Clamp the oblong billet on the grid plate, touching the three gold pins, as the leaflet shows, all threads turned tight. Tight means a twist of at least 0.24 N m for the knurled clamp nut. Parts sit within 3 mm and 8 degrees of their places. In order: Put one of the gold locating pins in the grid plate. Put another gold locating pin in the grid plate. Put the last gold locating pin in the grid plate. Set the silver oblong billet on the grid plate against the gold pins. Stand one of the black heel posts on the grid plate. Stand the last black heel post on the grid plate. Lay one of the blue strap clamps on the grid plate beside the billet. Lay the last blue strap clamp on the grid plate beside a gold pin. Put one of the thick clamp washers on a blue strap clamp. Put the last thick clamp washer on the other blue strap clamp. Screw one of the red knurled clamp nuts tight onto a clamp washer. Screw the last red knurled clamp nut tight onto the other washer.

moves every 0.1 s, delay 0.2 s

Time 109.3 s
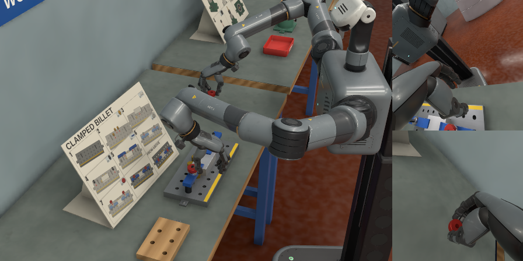C535 R514773710500600501401500517027t517521624i525563625m506565625r486558621e612697746 L510760569500600500401500485046t517485623i526422624m506422625r485422621e556698522

R501487447500486500500t500503500e475506498
R502488447500486500500t500506499
R502487446499486500500t500509499i500496499m500497499
R502488447499486499500t501510498
R501487447500486500500t501510498
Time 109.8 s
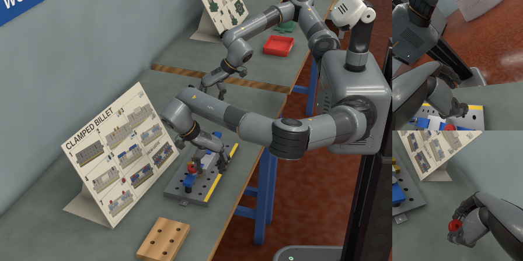C535 R514766681499600502400500490028t517520624i525563625m506565625r486558621e599701745 L510760569500600500401500485046t517485623i526422624m506422625r485422621e556698522

R501488447500486500500
R501488447499486500500t501508499e462506481
R502493448499487500500
R502502450500488500500
R501511464500491500500t500509498m500496498
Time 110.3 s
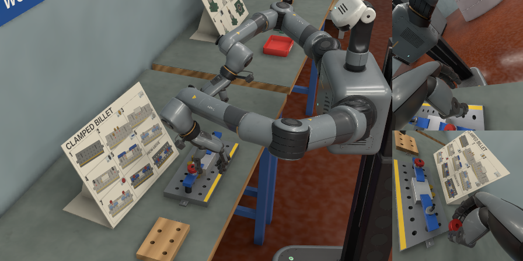C535 R514760651500600501407500464027t517521623i525564625m506565625r486558621e579706738 L510760569500600500401500485046t517485623i526422624m506422625r485422621e556698522

R500516484t500508499
R501513498499499501500 L500500501
R501506502t501509499i500495499
Rt501510498
R500500500 L500500500
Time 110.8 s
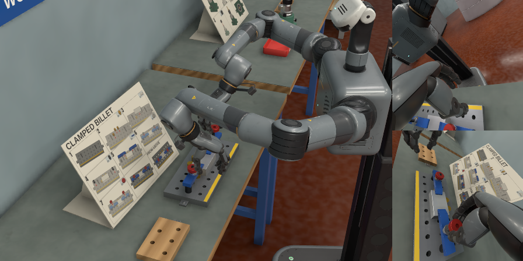C535 R514765636500600501412500452027t517521624i525564625m506565625r486558621e567711731 L509760569500600500401500485046t517485623i526422624m506422625r485422621e556698522

R500500499t501508499i500496499 L500500499
R500500499t500507499m500496499
hold
R498501499t500507499
R497504498500499499500t501506499
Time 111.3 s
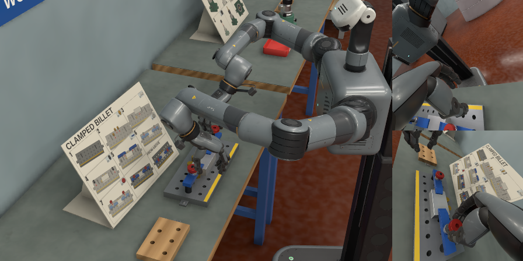C535 R514765636499600501412500452027t517521624i525564625m506565625r486558621e567711731 L509760569500600500401500485046t517485623i526422624m506422625r485422621e556698522

R498507498i500497499
R499508499m500497499
R500510500t500506499
R501510500500504500500t500507499m500497499
R500507500500517500500t501510498i500496499m500496499
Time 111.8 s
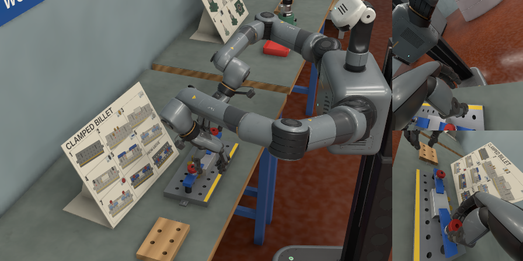C535 R513768635500600501413501451027t517521624i525563625m506565625r486558621e566712730 L509760569500600500401500485046t517485623i526422624m506422625r485422621e556698522

R499502500500529500500
R499502501500534500500t502511498i500495499
R499502501500535500500m500495498
R499502501500536499500t502511498
R500502501501533499500t502510498
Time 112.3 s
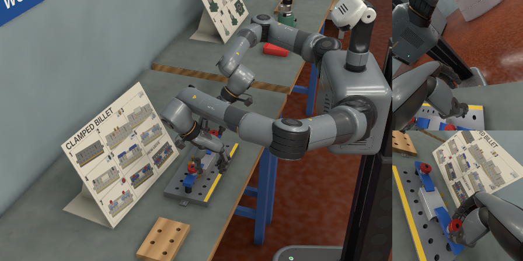C535 R513770636500600500401500486027t516521623i525563625m506565625r486558621e561713725 L510760569500600500401500485046t517485623i526422624m506422625r485422621e556698522

R500502500501520500500
hold
R501501501t502512498
R501501500t502513498i500494499
Rt501509499i500496499m500496499
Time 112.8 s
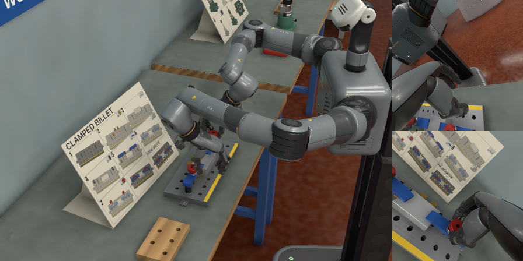C535 R512770636500600500404500530026t516521623i525563625m506565624r486558621e554714716 L510760569500600500401500485046t517485623i526422624m506422625r485422621e556698522

Rt500502500i500499500m500499500
R501500500t500499500i500501500m500501500r500501500
R502500501500500499500t500498500i500501500m500501500r500502500
R501500502500500498500t500498500i500502500m500502500r500503500
R498501503499500496500t500497500i500502500m500502500r500503500
R495502503499500496500t500494500i501508500m500508500r499508500
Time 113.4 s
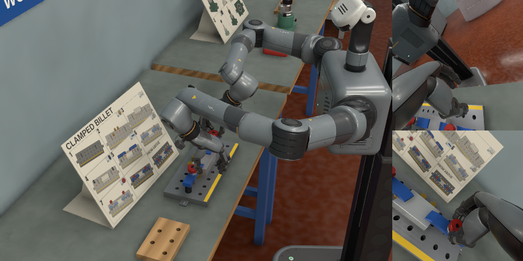C535 R513770636501600500404501530029t516520624i525565625m506567625r486559621e554714716 L509760569500600500401500485046t517485623i526422624m506422625r485422621e556698522

R492502501499500497500t500490500i502517499m500513500r498518500
R489502499499500498500t500485500i502519499m500516500r498524500 L500500501
R479501495t501481499i502517499m500516499
R470500493t501484499m500510500r499514500
R470500501500500500500t501490499 L500500499
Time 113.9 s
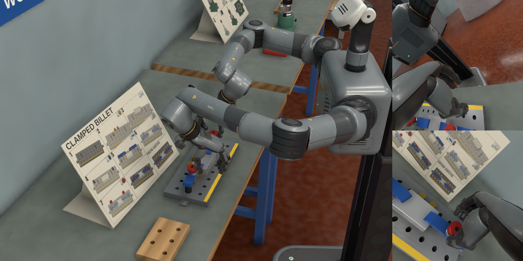C535 R510771637507600499405507530054t516509624i527580625m506580625r485576622e554715716 L510760569500600500401500485046t517485623i526422624m506422625r485422621e556698522

R476501513
R490500524t499502500
R505500528t495505500 L500499503
R520501523t488506500
R527502513t480506501 L501499504
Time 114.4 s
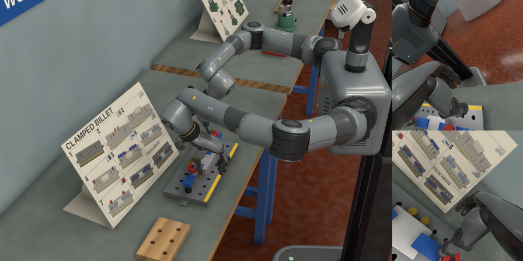C535 R497771639507600498405508530082t527491622i527590624m506590625r484590622e553715715 L510760569500600500401500485046t517485623i526422624m506422625r485422621e556698522

R526504500t474501500
R519505490t470493500 L502498505
R504506488502497499500t470488498
R485503491t479494497
R476501500t489500498 L499500500
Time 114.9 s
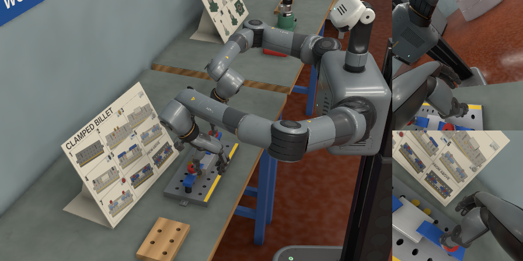C535 R506771638507600498406508532071t525503624i527590624m506590625r484590622e554714716 L509760569500600500401500485046t517485623i526422624m506422625r485422621e556698522

R475500512500498500500t494505500 L499501497
R485500525t495511501
R500501533t491515501
R518502528t485513500 L500499506
R528503518t478511500 L501498507
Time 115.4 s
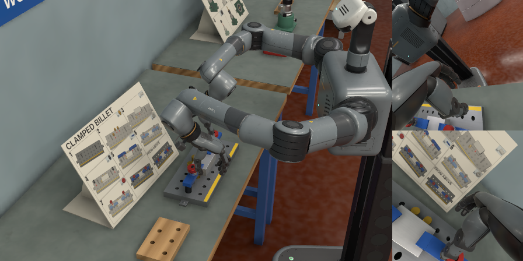C535 R498771637507600498405507531082t521491622i527590624m506590625r484590622e553715714 L510760568500600501401500485046t517485623i526422624m506422625r485422621e556698521

R526505504502496500500t471506499 L502497507
R518507494t469496498 L502497506
R503508491t471487498
R489508495t475481497
R480505506t482486496
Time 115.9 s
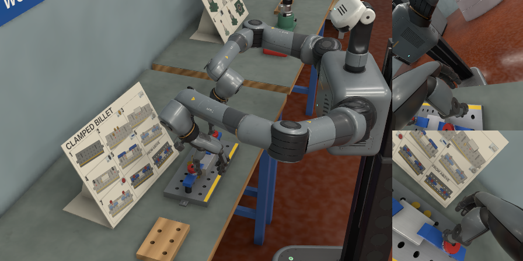C535 R504770636506600497406507533056t527518624i528590624m506590625r484590622e554714716 L509760569500600500401500485046t517485623i526422624m506422625r485422621e556698522

R480503518t488494497 L500500501
R491501528t490501499 L500500500
R505500532t487507500
R518501527t481511500
R525502517t479512500
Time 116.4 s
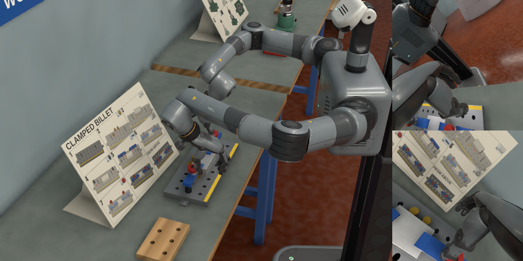C535 R498772638507600498406507532085t521488622i528590624m506590625r484590622e553715714 L509760568500600501401500485046t517485623i526422624m506422625r485422621e556698522

R523503504t476509499 L501498507
R511502494t480512500 L501498507
R492502483t492510500
R479502481t502503501 L499502496
R473500494t511505502 L500502493
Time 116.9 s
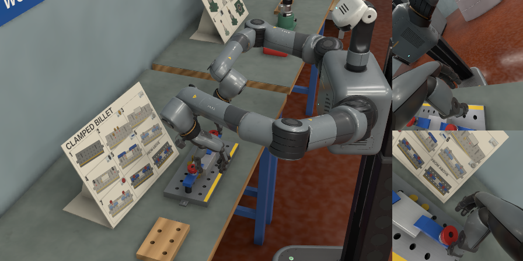C535 R507772640507600498406507532073t507500622i528590624m506590625r484590622e555714717 L510759571500600500401500485046t517485623i526422624m506422625r485422621e555698522

R472500510t518512505 L499501496500499500500
R481501526500500501500t512519504
R497504535t501519502
R506503535500500500500t496513500 L499499506
R511500528500499501500t493504499 L502497506500501500500
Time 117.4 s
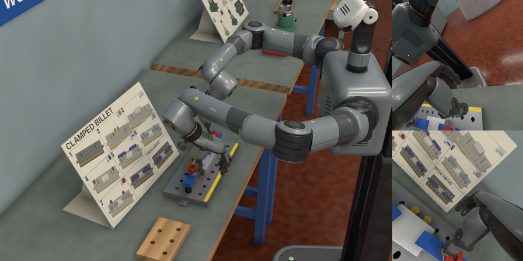C535 R498772638507600498405507530077t524497623i528590624m506590625r484590622e553714715 L510760568499600500401500484046t517485623i526422624m506422625r485422621e557698521

R519497513501499502500t496496500 L502498502
R525499498t497494500
R524500485501500501500 L499502496
R521500479501500502500
R519497474501500503500
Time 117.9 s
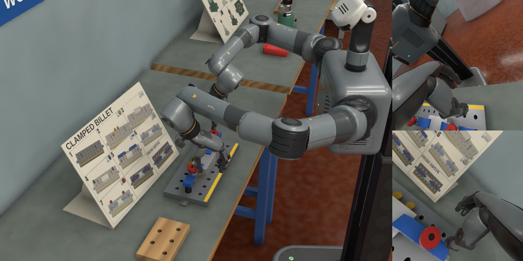C535 R506772649505600499405505530067t517506624i528590624m506590625r484590622e561713724 L510760570500600500401500485046t517485623i526422624m506422625r485422621e555698522

R517496473501500503500
R509497483
R503499494
hold
hold
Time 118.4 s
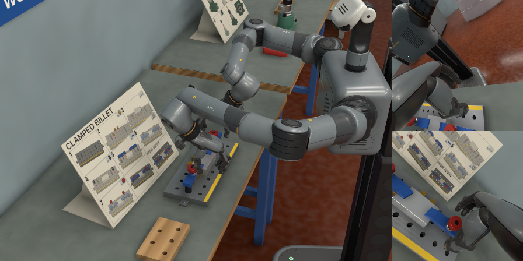C535 R514771637501600501405500530069t517504624i528590624m506590625r484590622e555713716 L510760569500600500401500485046t517485623i526422624m506422625r485422621e556698522

R500500501
L500500500
L500500500
R499501500
hold
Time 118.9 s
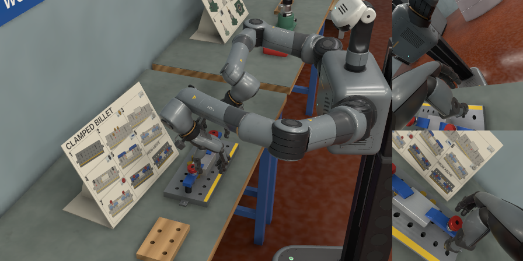C535 R514771637501600501405501530069t517504624i528590624m506590625r484590622e554713716 L510760569500600500401500485046t517485623i526422624m506422625r485422621e556698522

R500500500
hold
hold
R494500499499500498500
R484501498498500495500
R476502497499500494500 L500500500
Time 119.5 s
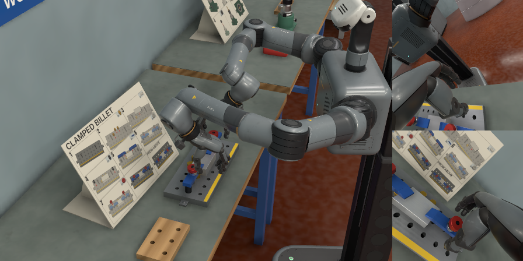C535 R514771637501600501405501530069t517504624i528590624m506590625r484590622e554713716 L510760569500600500401500485046t517485623i526422624m506422625r485422621e556698522

R471501494
R471500497
R473500507
R483500519t499504500
R496500528t498503500
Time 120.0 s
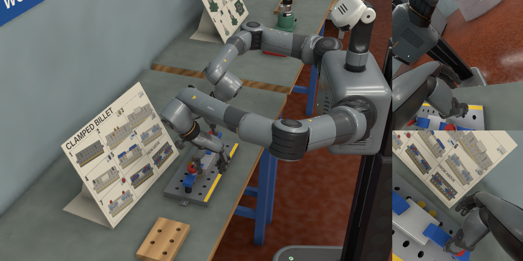C535 R502772635508600499405508530073t518500623i528590624m506590625r484590622e552714712 L510760569500600500401500485046t517485623i526422624m506422625r485422621e556698522

R511500525
R524501514t496499500e512503518 L501499502
R526501497t497496500e505503507 Le499497502
R522501482t499492499
R509500473t502490499 L501500497
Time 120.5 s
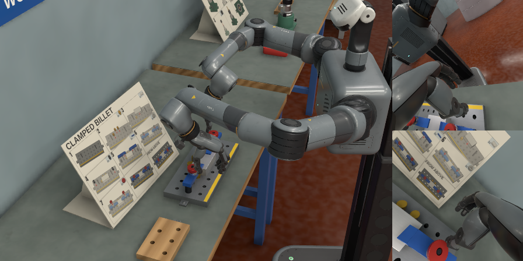C535 R501772645507600499405507530062t516511624i528590624m506590625r484590622e557714720 L509760570500600500401500485046t517485623i526422624m506422625r485422621e556698522

R492499470t507491500
R479499480
R470499498t510504501 L498502498
R477501516t505507501
R492501527t503507501
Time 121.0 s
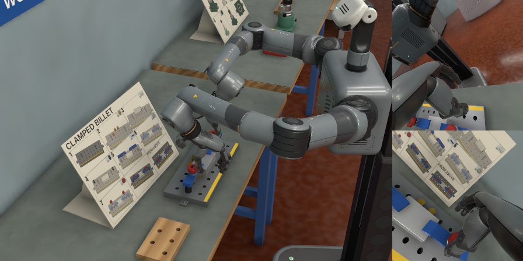C535 R503772635507600499405507529078t515495623i528590624m506590625r484590622e552715713 L510759569500600500401500485046t517485623i526422624m506422625r485422621e556698522

R509500526t500505500 L501498503
R523500518 L502498502
R527500502t495497499 L501499501
R524501485t494490500
R513502473t497484500 L501500498
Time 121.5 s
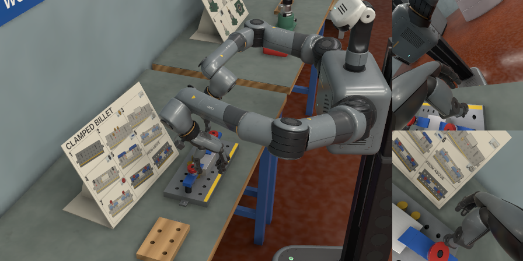C535 R501772645507600499405507530060t522513624i528590624m506590625r484590622e557714720 L509760570500600500401500485046t517485623i526422624m506422625r485422621e556698522

R499501468t502481500 L502500496
R486500473t511483500
R474499486t518496502 L500501494
R472500506t515505502
R484502524t507508501 L496502501
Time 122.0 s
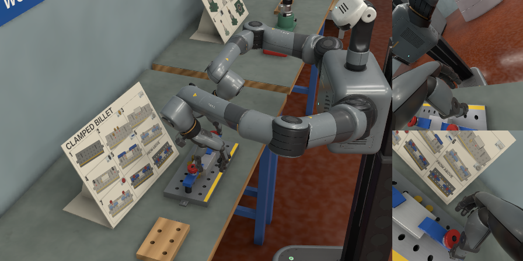C535 R505772637508600499405508529081t507492621i528590624m506590625r484590622e553715714 L510759570500600500401500485046t517485623i526422624m506422625r485422621e556698522

R503501529t503507501 L498500506
R520500525t500507500 L502498506
R528501509t494501500 L502498503
R528503490t493492500
R518504476t493483500 L501500498
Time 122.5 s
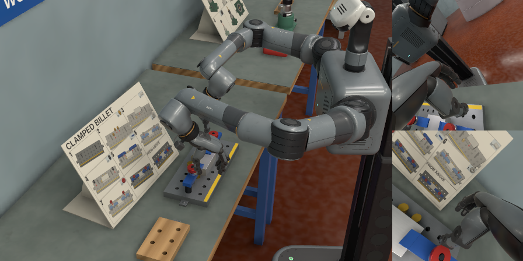C535 R499772644507600498405507531063t529511624i528590624m506590625r484590622e556714719 L509760569500600500401500485046t517485623i526422624m506422625r485422621e556698522

R506505467500498499500t492473500 L502500496
R495505470t496466500
R487505481t500460499 L503499494
R488505488501499501500t501460497
R494501488t500470495
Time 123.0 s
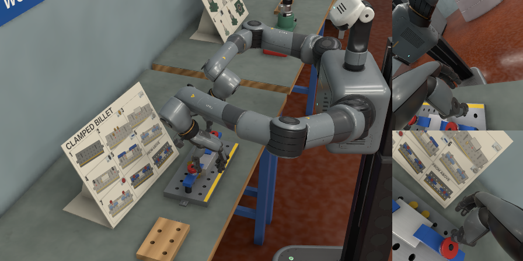C535 R501771637508600498405508530050t515524623i528590624m506590625r484590622e553714714 L509760571500600500401500485046t517485623i526422624m506422625r485422621e555698522

R507498489500500503500t501495499 L500499504
R524499495501501503500t501513503
R535498505501501504500t501518504e506499512 L499501501
R539495516501500504500t501514502e513499523
R530496518501500503500e512497520 L501499501
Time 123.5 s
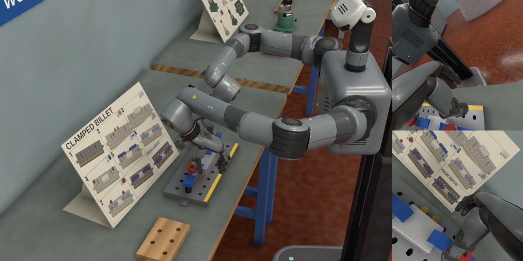C535 R502772631505600500405505530084t516489621i528590624m506590625r484590622e550715709 L510760569500600500401500485046t517485623i526422624m506422625r485422621e556698522

R513499510e505497508
Rt500501500
L499501498
R500500498 L500501498
hold
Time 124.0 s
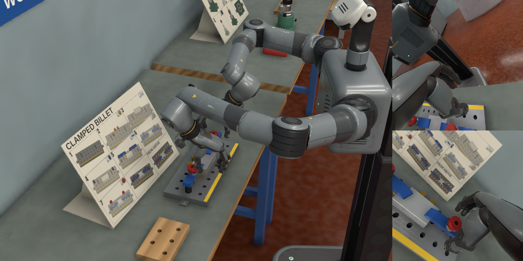C535 R514771637500600501405500530070t517503624i528590624m506590625r484590622e554714716 L510760570500600500401500485046t517485623i526422624m506422625r485422621e556698522

R499500501500500499500
R489502500498499496500
R479504498498500494500
R473503495499500495500
R471501494
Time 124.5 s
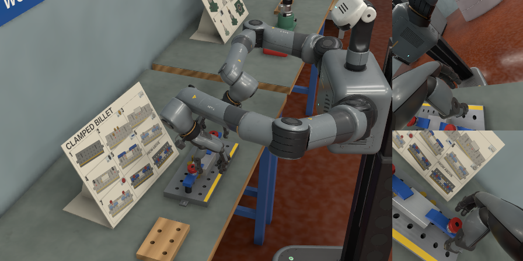C535 R512771636503600500405503530070t517503624i528590624m506590625r484590622e554714716 L510760570500600500401500485046t517485623i526422624m506422625r485422621e556698522

R473500502
R477500514t500505500
R489500525t498506500
R503501529
R519501521t493501500
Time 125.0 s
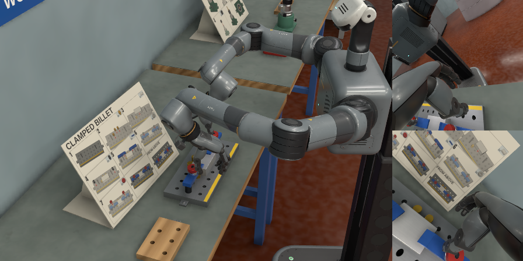C535 R498772636508600499405508530073t520500623i528590624m506590625r484590622e552715713 L510760569500600500401500485046t517485623i526422624m506422625r485422621e556698522

R528500507t494497500
R525500488t496493500
R514500475t499491500
R497500472t503492500
R483500478t507497501
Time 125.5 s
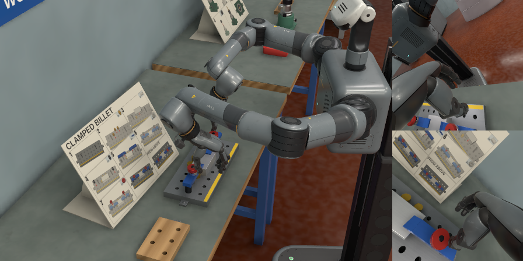C535 R506772644508600499405508530064t512510623i528590624m506590625r484590622e557714720 L510760570500600500401500485046t517485623i526422624m506422625r485422621e556698522

R474500493t510505502 L499501498
R474500511t507509501
R486500525t504511501 L499500502
R502500529t500510501
R518501522t496506500 L501498503
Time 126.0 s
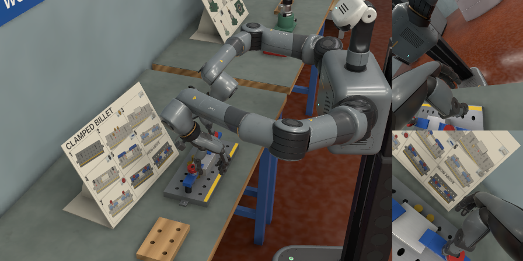C535 R498772636508600499405508529077t520497623i528590624m506590625r484590622e552715713 L510760568500600500401500485046t517485623i526422624m506422625r485422621e556698522

R528501512t494500500 L501499502
R527501508500499501500t494494499
R522500505500499502500t496489500
R517498495501500502500t498492500 L501499498
R515499483501500502500t500496500
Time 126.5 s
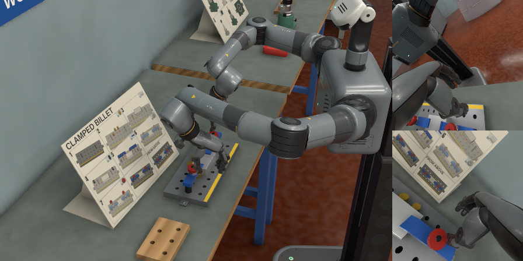C535 R506773646507600498405507530063t518511624i528590624m506590625r484590622e559714722 L509760570500600500401500485046t517485623i526422624m506422625r485422621e555698522

R514497475501500503500 L500500499
R512496476502500503500
R508497486501500502500
R503499496
hold
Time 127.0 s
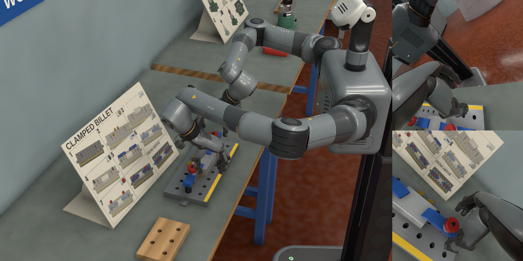C535 R513771638502600500405501530070t517503624i528590624m506590625r484590622e555713717 L510760569500600500401500485046t517485623i526422624m506422625r485422621e556698522

R500500501500500500500
R500500501t500503500i500495501m500497500r500498499
R500501500t500509500i499490500m500491499r501492499 L500500500
R500502501t500512500i499487500m500488499r501489500
R500502500t500512500i499489500m500488500r501488500 L500500500
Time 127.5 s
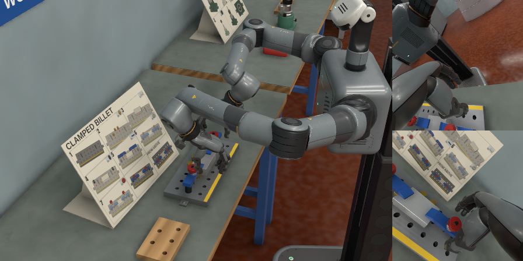C535 R514771637501600500405501530069t517504624i527589624m506589625r484589621e555713716 L510760569500600500401500485046t517485623i526422624m506422625r485422621e556698522

R500501500t500510500i499488500m500488500r501488500
R500501500t500509500i499488500m500489500r501488500
Rt500509500i499488500m500488500r501488500
Rt500510500i500501500m500488500r501488500
R501501500t500510500i500502499m500501500r500495500
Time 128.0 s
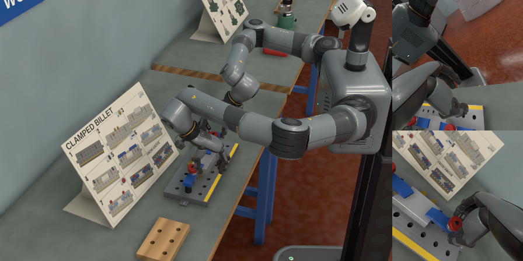C535 R514772637501600500405501530035t517519624i526571625m506571624r485572621e555714716 L510760569500600500401500485046t517485623i526422624m506422625r485422621e556698522

Rt501505499i499493499m500498499r500495500
R502502500500505500500t502517495i499484497m500494497
R500502499500525500500t503527490i498477494m500487496
R500502499500544499500t503527490e479498461
R501502498501551499500t504530488i498478492m500489495e480482455
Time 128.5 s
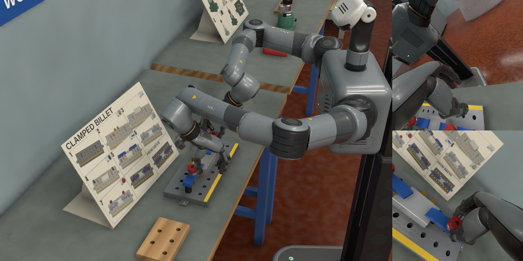C535 R514772637500600500405500532026t517526624i526570625m506568625r486561621e554714716 L510760569500600500401500485046t517485623i526422624m506422625r485422621e556698522

R501502498501553499500i498479493m500489496e484473453
R501502499501554499500e489474455
R501502499501553499500e494475461
R501502499501553499500e497479465
R500502499500553500500e500482473
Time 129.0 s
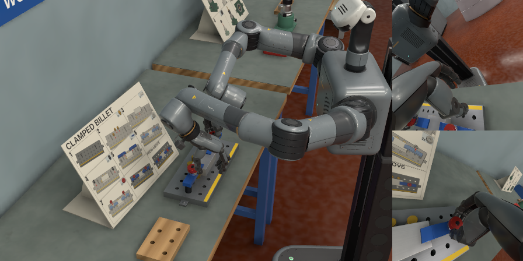C535 R513772636501600500469500595024t516527623i525568625m506567625r486560621e545705694 L509760569500600500401500485046t517485623i526422624m506422625r485422621e556698522

R500502499500554500500e501486479
R500502499499554500500e500497491
R499502499499553500500
R499502499499549500500
R499502499499530499500
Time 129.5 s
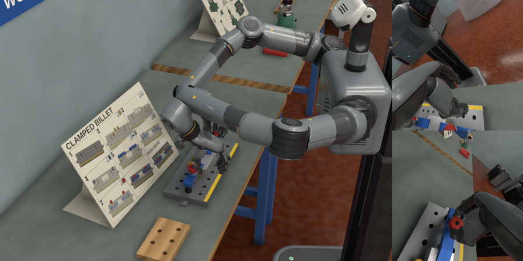C535 R513772636500600501563499578024t516527623i525568625m506567625r486560621e544697681 L510760569500600500401500485046t517485623i526422624m506422625r485422621e556698522

hold
hold
Rt508529490
R500501499500502501500
R500501500500507501500
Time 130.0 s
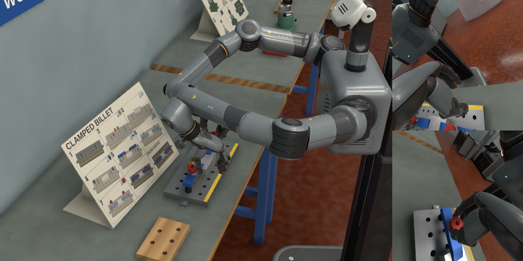C535 R513772637501600500591499541024t513527623i525568625m506567625r486560621e544701685 L510760569500600500401500485046t517485623i526422624m506422625r485422621e556698522

R500501500500514500500
R499501500499527500500t509529489m500488495
R499501501499539500500
R499500502500544500500e506502529 L500500501
R499500502500544500500
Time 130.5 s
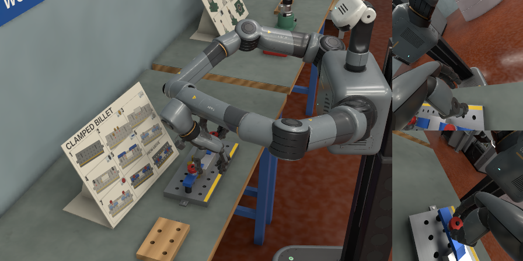C535 R513772637501600500598499520025t514526623i525568625m506567625r486560621e544702688 L510760569500600500401500485046t517485623i526422624m506422625r485422621e556698522

R499500501500544501500
R499500502500541501500t513529490i498479493 L500500501
R499500503499525500500
Rt516529490
R498500501499503500500
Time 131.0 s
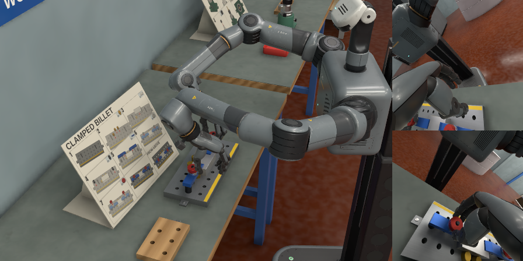C535 R513772637500600501584500446024t510527622i525567625m506567624r486560621e549703705 L510760569500600500401500485046t517485623i526422624m506422625r485422621e556698522

hold
Rt507521493i499486495m500491497
R498499501t501506499i500496499m500497499
Rt499499500i500501500m500501500r500501500
R498498500t500498500i500501500m500501500r500502500
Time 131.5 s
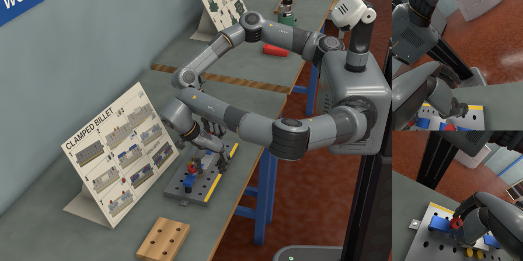C535 R513772637501600500580499440025t516526623i525567625m506568625r486560621e550703707 L510760569500600500401500485046t517485623i526422624m506422625r485422621e556698522

Rt500498500i500501500m500501500r500503500 L500500499
R499498499t500497500i500501500m500501500r500503500
R499496499t500494500i500505499m500505499r499508500
R500491500t501490500i501511499m500511499r499516500
R502485500t501490501i501513499r499514500
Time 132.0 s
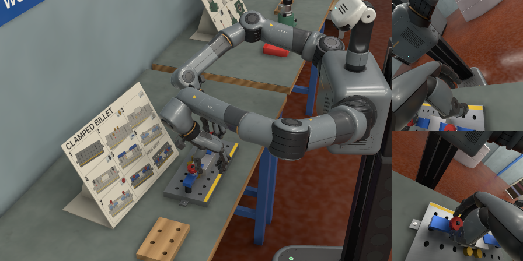C535 R513772637501600500579499439031t516524623i526571625m506571625r486563621e550703707 L510760569500600500401500485046t517485623i526422624m506422625r485422621e556698522

R507475497i501508500m500506500r499512500
R513466495i500502500m500501500
R520462493i500498500
R525463491e511477506
R526465491e510479505
